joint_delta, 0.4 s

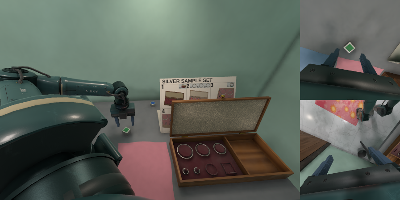R joints 30 108 -6 126 -62 99 -147, 276 -378 345, 0 0 -100, 0 100 0, 110. L joints 94 100 -116 114 -100 70 -109, 291 476 77, 0 -1 -100, 82 -58 0, 64. Torso joints 426. Base. Head 47 37. Camera 88 64 568, 54 59 -60, 74 -68 0

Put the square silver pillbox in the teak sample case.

R499500500500500500500500 L491495500497497491443500 B500500500 E499500
